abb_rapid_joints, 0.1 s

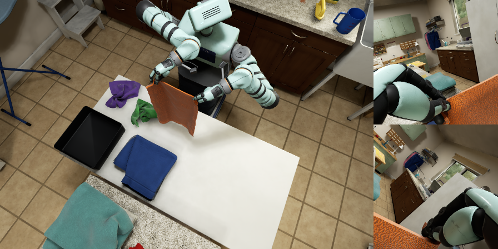R joints 155 36 -97 84 120 -130 143, 550 -29 1247, 46 -29 -84, 72 -43 55, 0, tips 10 40 103, 17 34 102, 2 45 108. L joints 90 69 -18 102 113 -89 80, 540 158 1244, 18 -62 -77, -93 15 -34, 0, tips 18 -38 104, 18 -44 106, 5 -26 98. Torso joints 159. Base. Camera 940 309 2014, -34 -16 -93, -46 89 1
T_ROB_R: MoveAbsJ [154.5,35.9,-97.2,84.3,120.4,-129.6,143.3], vmax, fine, tool0;
T_ROB_R: g_MoveTo 0.0;
T_ROB_R: Set_thumb [10.0,39.9,102.9];
T_ROB_R: Set_index [17.2,34.5,102.5];
T_ROB_R: Set_middle [2.1,45.0,107.6];
T_ROB_L: MoveAbsJ [90.3,68.8,-18.0,102.2,113.3,-89.2,80.0], vmax, fine, tool0;
T_ROB_L: g_MoveTo 0.0;
T_ROB_L: Set_thumb [18.0,-37.9,103.6];
T_ROB_L: Set_index [17.7,-44.3,105.9];
T_ROB_L: Set_middle [5.0,-26.1,98.0];
Set_torso [158.7];
Set_base [0.0,0.0,0.0];

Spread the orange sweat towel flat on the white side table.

T_ROB_R: Set_thumb [18.1,72.4,80.9];
T_ROB_R: Set_index [14.3,15.8,90.0];
T_ROB_R: Set_middle [5.1,26.0,96.5];
T_ROB_L: MoveAbsJ [90.3,68.8,-18.0,102.2,113.2,-89.2,80.0], vmax, fine, tool0;
T_ROB_L: Set_thumb [18.7,-71.3,81.0];
T_ROB_L: Set_index [14.9,-16.7,89.7];
T_ROB_L: Set_middle [5.0,-25.9,97.9];
Set_base [-0.1,0.0,0.0];
